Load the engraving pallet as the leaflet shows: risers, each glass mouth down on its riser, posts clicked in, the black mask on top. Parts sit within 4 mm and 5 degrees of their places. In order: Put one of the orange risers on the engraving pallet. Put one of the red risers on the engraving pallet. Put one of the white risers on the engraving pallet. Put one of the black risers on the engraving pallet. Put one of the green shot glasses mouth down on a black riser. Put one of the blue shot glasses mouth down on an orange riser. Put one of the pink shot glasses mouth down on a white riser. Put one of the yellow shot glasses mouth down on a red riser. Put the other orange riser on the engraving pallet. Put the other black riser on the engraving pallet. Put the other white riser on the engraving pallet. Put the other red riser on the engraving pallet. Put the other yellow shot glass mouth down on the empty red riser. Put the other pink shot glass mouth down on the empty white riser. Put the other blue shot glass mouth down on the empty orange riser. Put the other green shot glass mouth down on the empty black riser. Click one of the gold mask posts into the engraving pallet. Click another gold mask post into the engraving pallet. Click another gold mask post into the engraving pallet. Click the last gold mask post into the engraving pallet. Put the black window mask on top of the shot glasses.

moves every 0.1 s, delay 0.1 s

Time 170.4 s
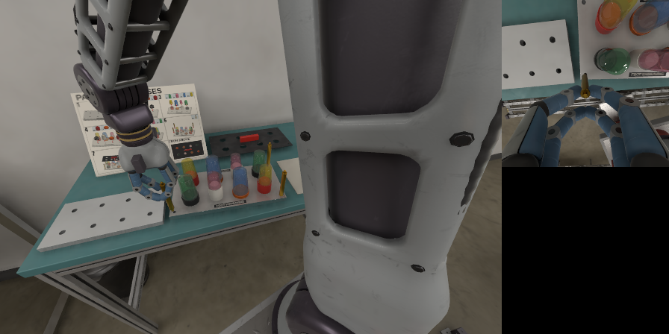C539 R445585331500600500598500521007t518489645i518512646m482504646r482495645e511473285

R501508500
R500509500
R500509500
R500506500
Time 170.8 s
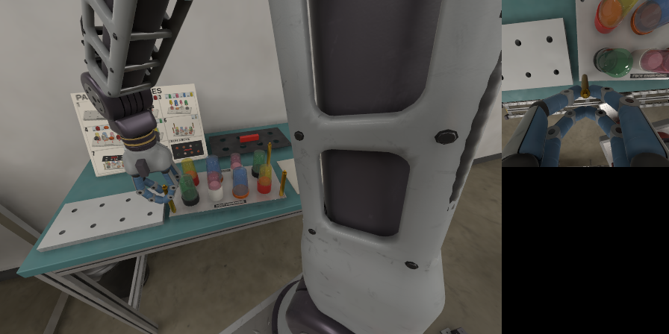C539 R445589331500600500598500521007t518489645i518512646m482504646r482495645e509473286

hold
hold
R499503500
R499506500
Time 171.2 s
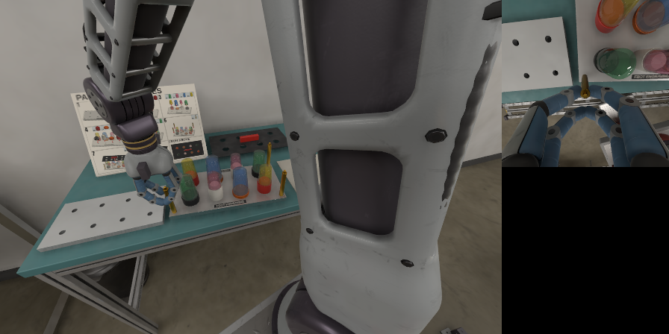C539 R445590332500600500598500521007t518489645i518512646m482504646r482495645e509473287

R499508500
R500508500
R500505500
R500502500t500531481i500458470
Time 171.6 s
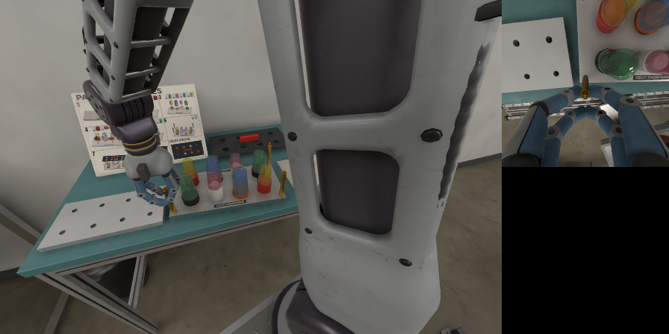C539 R445591332500600501598500521007t518489645i518511645m482504646r482495645e508473287

R500499500
R500497500
R500497500500500500500
hold
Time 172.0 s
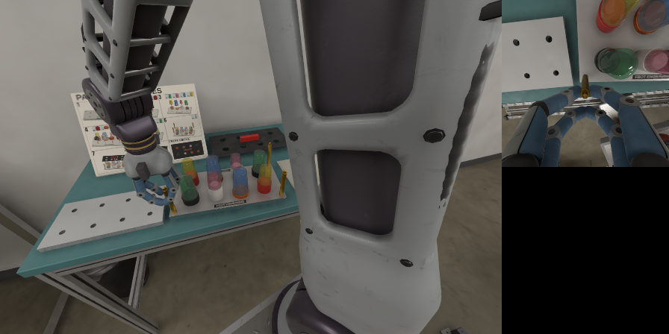C539 R445590331500600500598500521007t518489646i518511645m482504646r482495645e508473287

hold
Rt500517492i500476488m500476486r500523487
R500497500t500500499i500499500m500499500r500501500
Rt500499500i500501500m500501500r500499500
hold
Rt500500499m500500499
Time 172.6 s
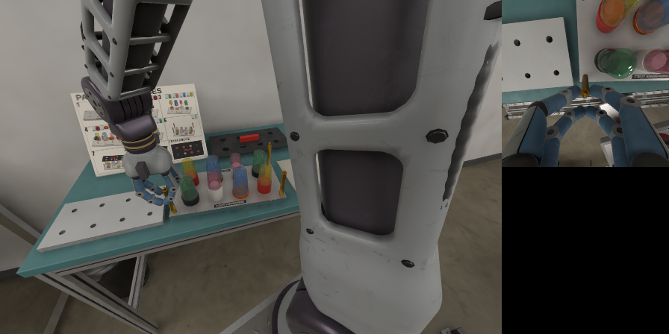C539 R445589331500600500598500521012t518486646i518514646m482507647r482493646e509473287

R501499500i500500499r500500499
R501496500t500496500i500504500m500504500r500496500
R500491500t500491500i500509500m500511500r500489500
R500476500t500491501i500507501m500512501r500488501
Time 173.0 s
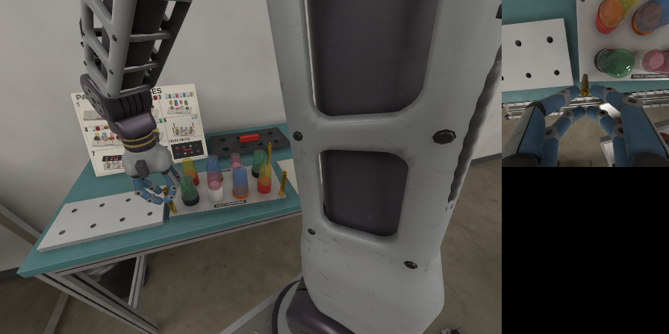C539 R445588331500600500598500521017t518483646i518516646m482509646r482491646e509473286

R503462502t500496501
R516463513500495500500t500501500i500500501m500505500
R531475525500491500500t500503500i500499500
R540487531500488500500
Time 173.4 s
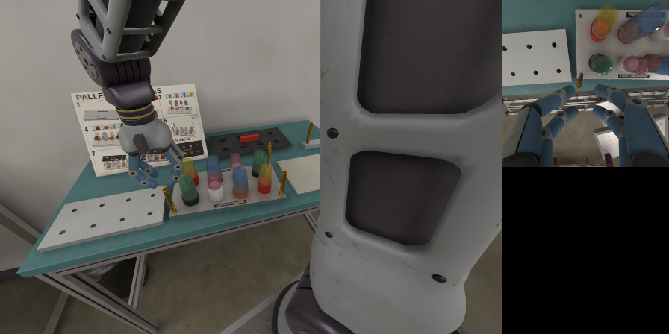C539 R450574335500600500597500526027t518478646i518521647m482519647r482480647e516471283

R543495534500487499500
R543499535500487499500
R543500535500487499500
R544501535501487499500
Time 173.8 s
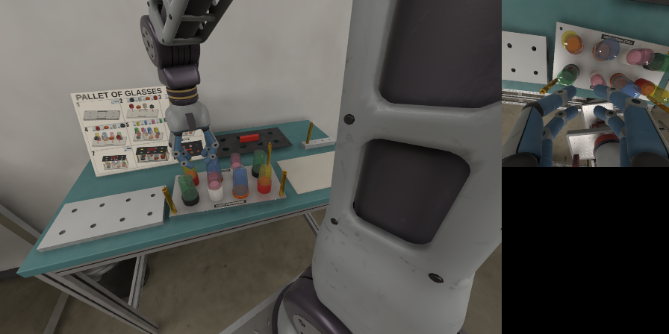C539 R468572350499600500590501544025t518480646i518521647m482520646r482480647e522470283

R544502535501487500500
R543501535500487500500
R543501535500487499500
R543502535501487499500
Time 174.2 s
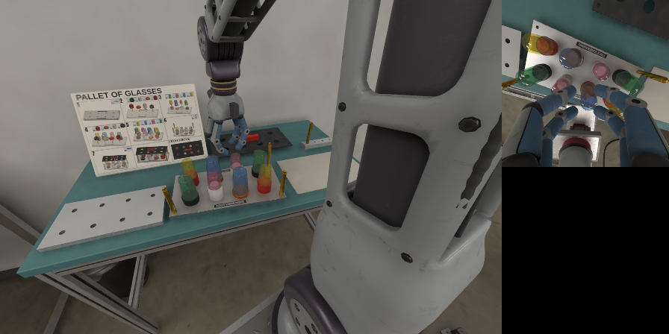C539 R487572365499600499580501560025t518480646i518520647m482520646r482480647e524471287

R544501535501487499500
R544502535501487499500
R543501534501487499500
R543501535500487499500
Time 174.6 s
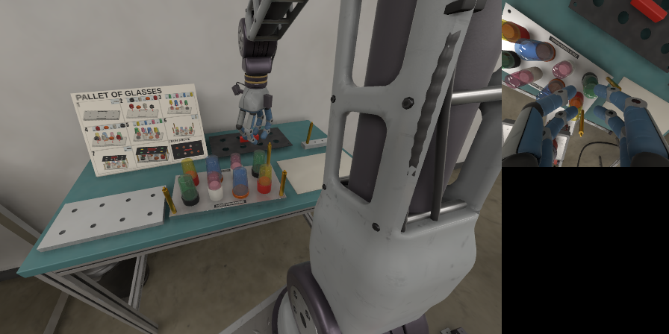C539 R506573381499600500566501575025t518480646i518520647m482520646r482480647e526472295

R543501535500487499500
R543502535501487500500
R543501534501487500500
R544501534500487499500
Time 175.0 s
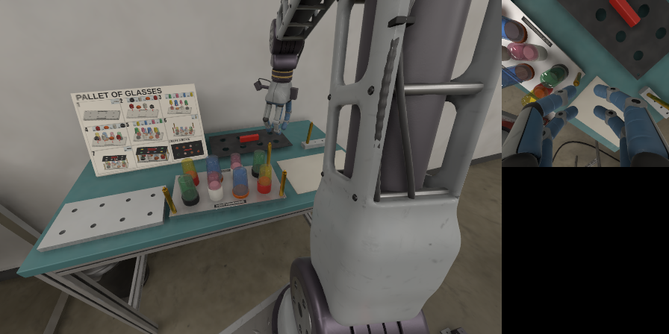C539 R525573396499600500550501586025t518480646i518520647m482520646r482480647e530476307

R544501535501487499500
R543502535501487499500
R543501534500487499500
R543502534500487500500
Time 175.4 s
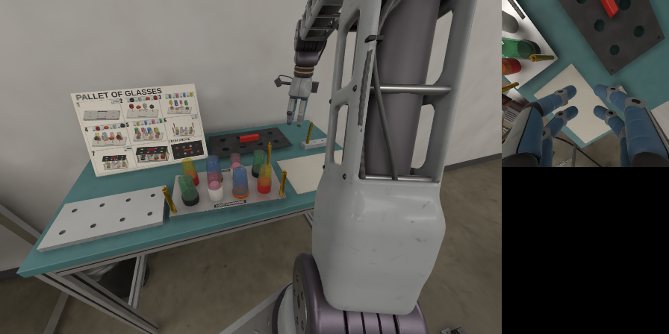C539 R544574411500600500532500595025t518480646i518520647m482520646r482480647e536481320

R544502535501487500500
R543504535501487499500
R541506532500488499500
R531511524500491500500
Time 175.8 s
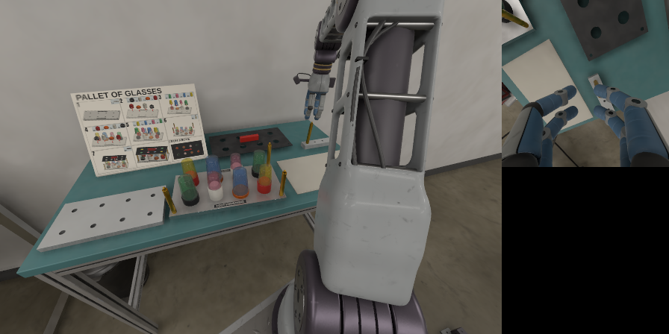C539 R563575426500600500513500599025t518480646i518520647m482520646r482480647e545491334

R519513516501494500500
R508511508
R502507502
R500504499
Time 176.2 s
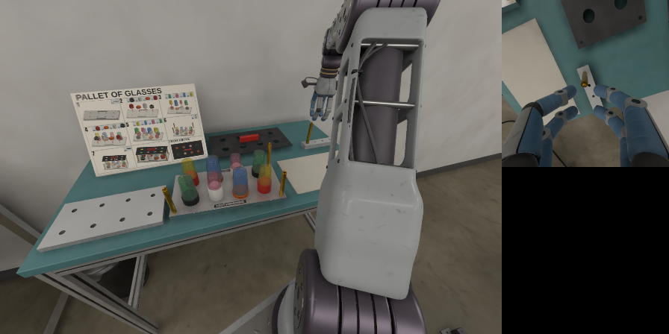C539 R570580432500600500505500600025t518480646i518520647m482520646r482480647e550499342

hold
hold
hold
R500507500t500503500i500497500m500497500r500502500
R500515499t500507497i500488496m500489496r500512496
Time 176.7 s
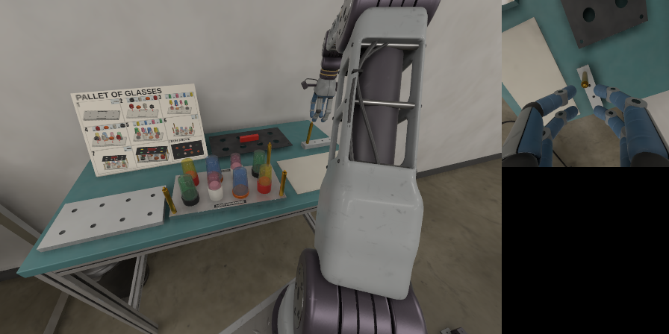C539 R570580432500600500505500600025t518480646i518520647m482520646r482480647e550499341

R500518499t500501500i500499500m500499500r500501500
R501517500t500502500i500496499m500496499r500504499
R500514500t500510496i500485494m500485494r500515494
R500509500t500499500i500500501m500500501r500500501
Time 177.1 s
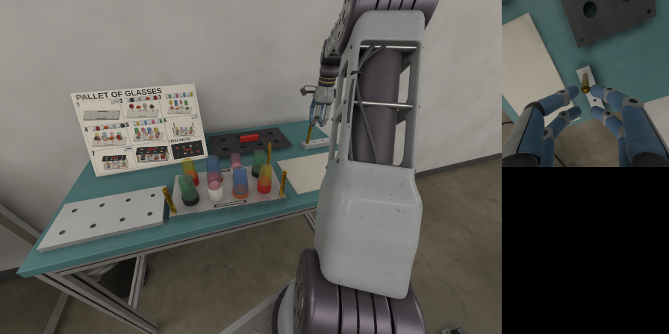C539 R571587432500600500505500600016t518483646i518515646m482515645r482485646e550500343

Rt500496502i500506503m500507503r500493503
R500503500i500507503
Ri500504501
Rr500498500
